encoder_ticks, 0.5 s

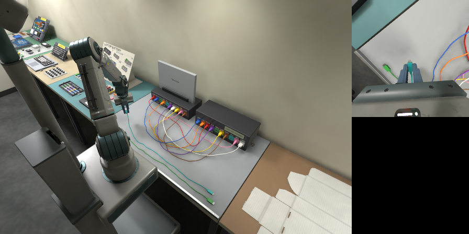R joints -67 36 -23 113 24 36 -32, 369 348 89, 0 -1 -100, 87 -49 0, 12. Torso joints 543. Base. Camera -180 -532 890, 58 49 -66, 64 -77 -1
1287,2463,1784,3333,2318,2452,1679,12,543,0,0,2048

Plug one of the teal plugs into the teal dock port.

1367,2515,1714,3261,2384,2506,1766,0,542,0,0,2048
